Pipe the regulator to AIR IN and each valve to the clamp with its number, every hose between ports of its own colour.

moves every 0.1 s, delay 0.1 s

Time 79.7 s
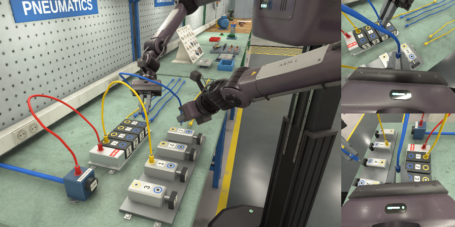C526 R476596446495562422400503509012e519507548 L509593431453563561580502560012e578515331

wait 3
R500499499500502500500 L503499492500497500500
R497499499499504499500 L504498481500492499500
R494499498499508499500 L507497467501486499500
R490499495500511500500 L510496454501480499500
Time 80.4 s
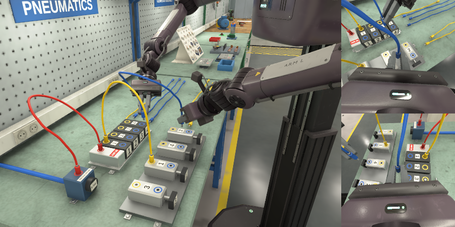C526 R475596446492562422401504514012e520507549 L510593426448564557575502566012e585513327

R487500489501513502500 L511498443500476499500
R484501484502514504500 L509502439499475500500
R486507484500513504500 L504512446501478503500
R488511486497512503500 L500520458504483506500
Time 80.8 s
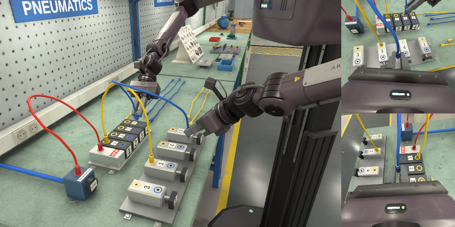C526 R468596440475562426406501533012e519511545 L514593401432564536547501588012e602510323

R492513493497507502500 L498521475503490505500
R497511498498503501500 L500517491e494507503
L501510499500499501500
R502501501
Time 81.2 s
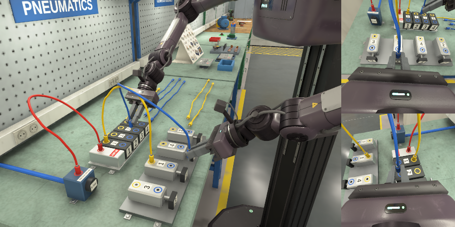C526 R465602437466559426409500542012e519516542 L514602391424559529535500594012e602513324

hold
hold
hold
hold
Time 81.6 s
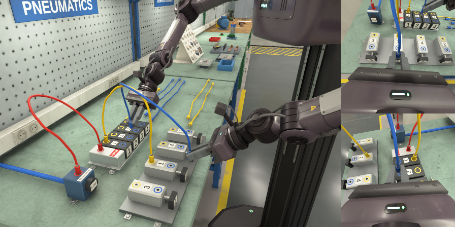C526 R466602437466559426409500542012e519516542 L514602392424559529535500594012e602513324

R500499500 L500499500
L500498500
hold
hold
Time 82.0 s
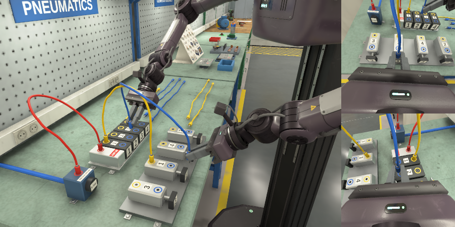C526 R465602437466559426409500542012e519516542 L514602391424559529535500594012e602513324

hold
R499500497 L497500502
R496501492499500501500 L492501505
R493502485 L485502507
R492503480498500501500 L480504509
